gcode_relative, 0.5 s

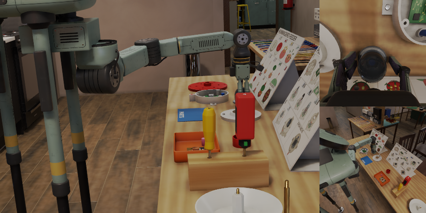R 719 377 823, 0 0 -100, 0 100 0, 86. Base. Camera 490 -1420 1291, -5 96 -26, 100 4 -6

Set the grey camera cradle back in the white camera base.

G91 G1 X-0.1 Y0.1 Z-0.3 A0.0 B0.0 C0.0 S61.7
